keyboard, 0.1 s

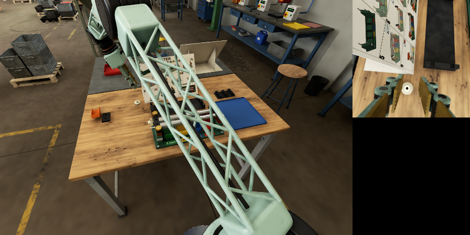R -279 564 883, 34 94 8, 23 0 -97, 36. Base. Head -15 45. Camera 738, 0 71 71, 100 0 0

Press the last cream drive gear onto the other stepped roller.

> f14 w2
